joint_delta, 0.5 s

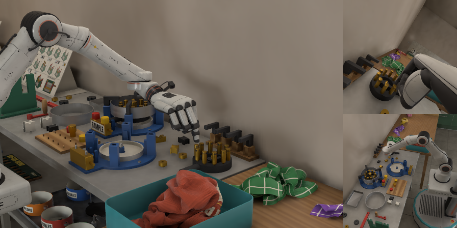R joints 4 39 89 -97 83 105, 697 -285 893, 8 -47 -88, -5 -88 47, 0, tips 30 62 114, 25 67 177, 9 62 105, -14 57 94, -32 55 85. Torso joints 437. Base. Camera -455 -1437 1513, 64 70 -31, 74 -68 -1

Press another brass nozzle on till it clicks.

R499533505492488543500t500500500i500501501m500500500r500500500l500500501
